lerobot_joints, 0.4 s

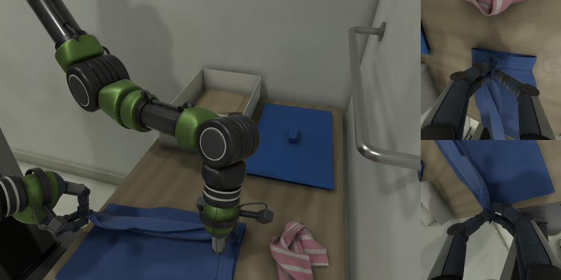R joints -4 -13 122 65 -81 117, 401 -29 103, 7 50 -86, -25 -83 -50, 0, tips 0 -5 144, 12 7 146, -12 8 146. L joints -14 37 61 18 -90 113, 662 83 63, -5 35 -94, 12 -93 -35, 1, tips 0 13 145, 12 -6 148, -12 -5 146. Torso joints 542. Base. Camera 810 -286 574, -36 73 -58, 90 44 -1
{"right_j1.pos": -4.4, "right_j2.pos": -13.4, "right_j3.pos": 121.7, "right_j4.pos": 65.4, "right_j5.pos": -80.7, "right_j6.pos": 117.3, "right_grip.pos": 0, "right_thumb_x.pos": 0.0, "right_thumb_y.pos": -5.4, "right_thumb_z.pos": 144.0, "right_index_x.pos": 11.5, "right_index_y.pos": 7.2, "right_index_z.pos": 146.2, "right_middle_x.pos": -11.5, "right_middle_y.pos": 8.0, "right_middle_z.pos": 146.2, "left_j1.pos": -14.4, "left_j2.pos": 37.3, "left_j3.pos": 60.6, "left_j4.pos": 18.0, "left_j5.pos": -90.4, "left_j6.pos": 113.5, "left_grip.pos": 1, "left_thumb_x.pos": 0.0, "left_thumb_y.pos": 12.7, "left_thumb_z.pos": 144.9, "left_index_x.pos": 11.5, "left_index_y.pos": -5.7, "left_index_z.pos": 147.8, "left_middle_x.pos": -11.5, "left_middle_y.pos": -4.5, "left_middle_z.pos": 146.4, "t1.pos": 541.9, "forward.pos": 0.0, "left.pos": 0.0, "turn_left.pos": 0.0}

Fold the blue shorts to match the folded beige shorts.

{"right_j1.pos": -0.3, "right_j2.pos": -14.9, "right_j3.pos": 118.9, "right_j4.pos": 65.9, "right_j5.pos": -79.7, "right_j6.pos": 114.0, "right_grip.pos": 0, "right_thumb_x.pos": 0.0, "right_thumb_y.pos": 25.5, "right_thumb_z.pos": 122.3, "right_index_x.pos": 11.5, "right_index_y.pos": -19.1, "right_index_z.pos": 131.5, "right_middle_x.pos": -11.5, "right_middle_y.pos": -18.3, "right_middle_z.pos": 131.5, "left_j1.pos": -16.3, "left_j2.pos": 38.9, "left_j3.pos": 55.9, "left_j4.pos": 15.9, "left_j5.pos": -87.5, "left_j6.pos": 114.4, "left_grip.pos": 0, "left_thumb_x.pos": 0.0, "left_thumb_y.pos": -21.0, "left_thumb_z.pos": 123.7, "left_index_x.pos": 11.5, "left_index_y.pos": 24.7, "left_index_z.pos": 129.5, "left_middle_x.pos": -11.5, "left_middle_y.pos": 21.8, "left_middle_z.pos": 130.0, "t1.pos": 541.9, "forward.pos": 0.0, "left.pos": -0.2, "turn_left.pos": 0.0}
